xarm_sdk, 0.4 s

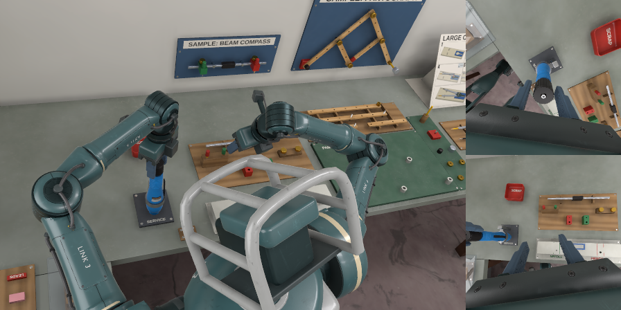R 409 -236 276, 45 -1 -89, -2 -100 1, 60. L 477 -29 213, 0 0 -100, 56 -83 0, 47. Base. Camera -164 316 1112, 49 -45 -74, -52 -84 17
right.set_servo_cartesian([408.7, -236.0, 276.3, 179.5, -27.1, -0.6])
right.set_gripper_position(464)
left.set_servo_cartesian([477.4, -29.0, 213.2, -179.9, -0.3, 33.7])
left.set_gripper_position(362)
base.move(0.0, 0.0, 0.0)

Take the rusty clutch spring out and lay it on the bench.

right.set_servo_cartesian([408.8, -236.0, 276.4, 179.5, -27.1, -0.6])
left.set_servo_cartesian([477.3, -28.5, 212.7, -179.9, 0.2, -18.1])
